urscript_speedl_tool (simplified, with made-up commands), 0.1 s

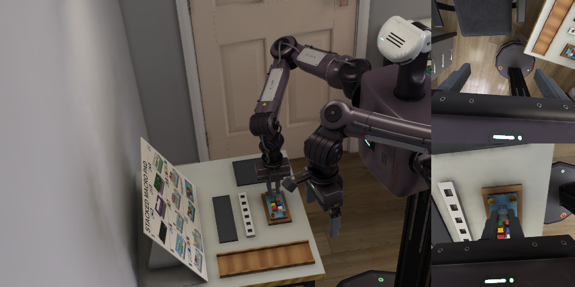R 61 1470 1466, 0 100 0, 99 0 12, 16. L 154 1090 992, 0 100 0, -33 0 94, 110. Base. Camera 1532, -6 65 76, 100 9 0

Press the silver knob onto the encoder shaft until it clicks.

right: speedl(in_tool([-0.002, 0.004, 0.004, 0.00, 0.00, 0.00]), a=5)
right: rq_move(255)
left: speedl(in_tool([0.000, 0.000, 0.000, 0.00, 0.00, 0.00]), a=5)
left: rq_move(0)
set_base([0.000, 0.000, 0.00])
